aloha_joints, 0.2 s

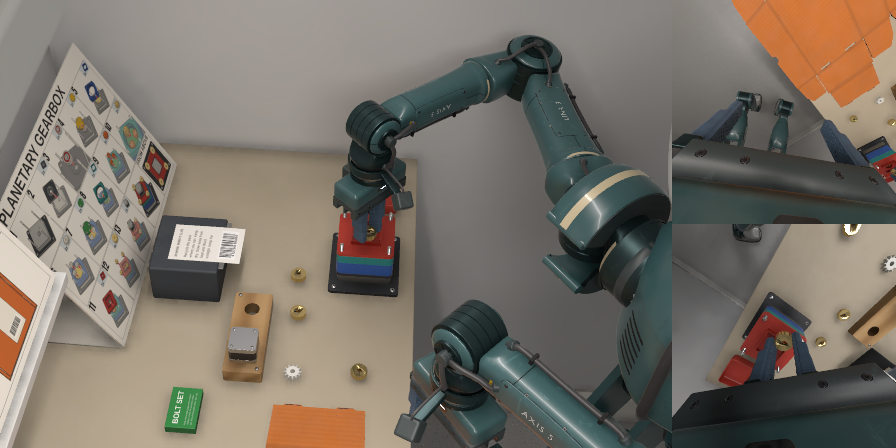R joints 82 117 -76 122 -83 94 -96, 227 -505 129, -1 0 -100, 98 21 -1, 23. L joints 113 1 -88 79 112 -96 79, 410 -73 246, 0 0 -100, 0 -100 0, 110. Torso joints 319. Base. Camera 877 372 1268, -39 -58 -72, -84 54 2
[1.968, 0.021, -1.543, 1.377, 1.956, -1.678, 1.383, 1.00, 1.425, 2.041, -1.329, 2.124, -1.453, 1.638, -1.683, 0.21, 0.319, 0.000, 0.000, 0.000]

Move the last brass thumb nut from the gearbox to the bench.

[1.968, 0.021, -1.543, 1.376, 1.956, -1.679, 1.383, 1.00, 1.417, 1.948, -1.324, 1.993, -1.477, 1.642, -1.250, 0.12, 0.319, 0.000, 0.000, 0.000]
